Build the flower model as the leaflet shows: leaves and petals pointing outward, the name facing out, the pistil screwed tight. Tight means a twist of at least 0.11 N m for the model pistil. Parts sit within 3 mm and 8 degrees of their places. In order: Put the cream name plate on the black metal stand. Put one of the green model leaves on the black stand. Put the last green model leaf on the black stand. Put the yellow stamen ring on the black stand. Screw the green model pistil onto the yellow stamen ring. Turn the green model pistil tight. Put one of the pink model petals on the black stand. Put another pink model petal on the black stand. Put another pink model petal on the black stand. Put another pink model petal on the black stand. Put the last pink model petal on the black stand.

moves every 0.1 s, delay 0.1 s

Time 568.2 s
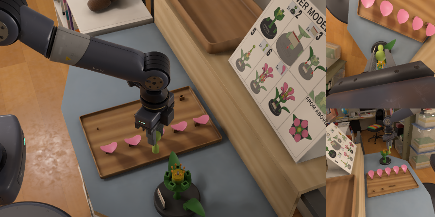C547 R502724428499600501550500587027e425628428

R527500471
R517508483499499500500
R507513492
R500509499
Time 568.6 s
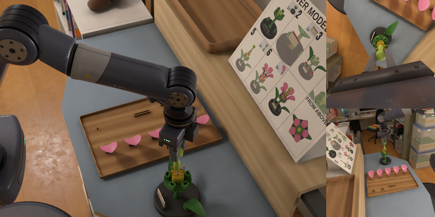C547 R514723415499600501545500589027e435635423

hold
R499499500
hold
hold
hold
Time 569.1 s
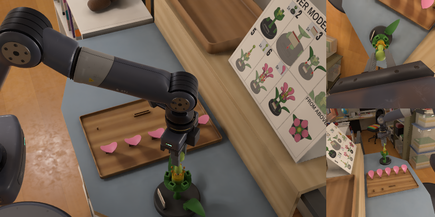C547 R514726415500600500545500589027e435636422

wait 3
R499500500
R499502501
R499503501
R499503500
R499503500
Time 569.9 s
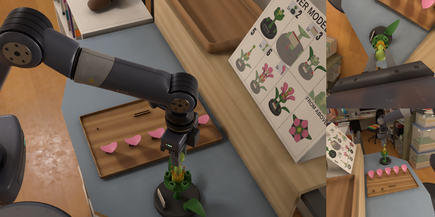C547 R514727415500600500545500589027e436636423

R499504500
R499504500
R499503499
R499501499500500499500
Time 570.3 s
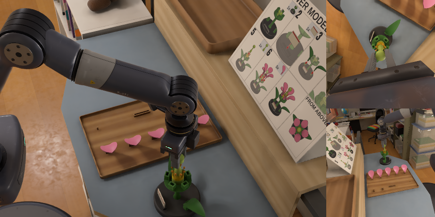C547 R514729415500600500545500589027e436637423

hold
hold
R500500500500512500506
R500500500500526500500
R499500500500541499500
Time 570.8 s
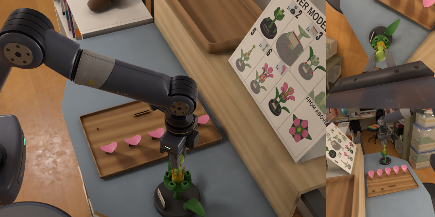C547 R514729415500600500551500586027e436637423

R499500499500552499500
R499500499500558500500
R499500499500559500500
R499500500500558500500
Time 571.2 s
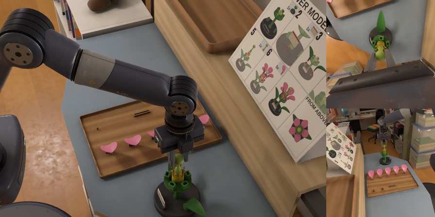C547 R514729415500600500595500531027e436637423

R499500500500557500500
R499500500500558500500
R499500499500558500500
R499500499500558500500
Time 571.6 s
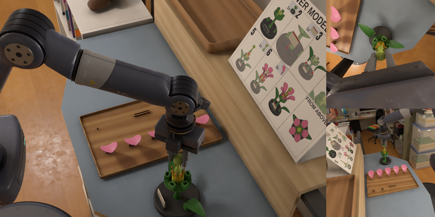C547 R514729415499600500585501447027e436637423

R499500500500557500500
R499500500500557500500
R499500500500558500500
R499500500501557500500
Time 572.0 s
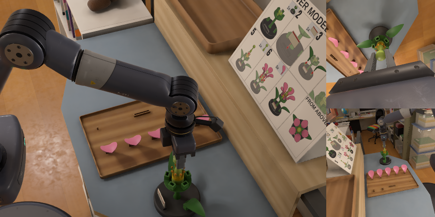C547 R514729415499600501513501401027e437637422

R499500500501558500500
R499500500500558501500
R499500500500558500500
R499500500500558500500
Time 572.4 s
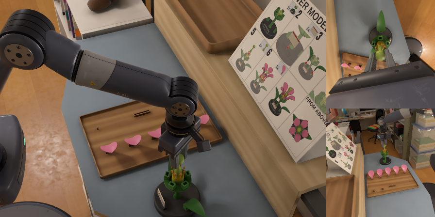C547 R514729415499600501433500426027e437637422

R499500500500558500500
R499500500500558500500
R499500500500557500500
R499500500501558500500
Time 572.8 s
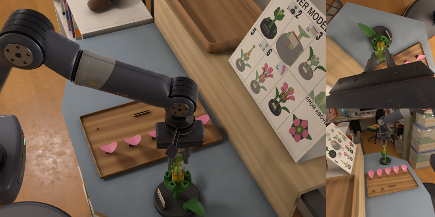C547 R514729415500600501400500503027e436637422

R499499500500557500500
R499499500500558500500
R499499500500556500500
R500499500500545500500
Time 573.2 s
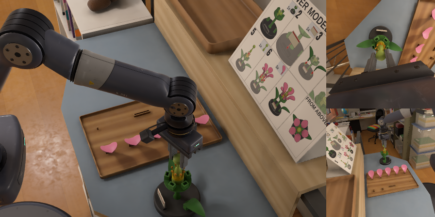C547 R514729415500600501439499579027e436637422

R500499500500534500510
R499499500500518500509
hold
hold
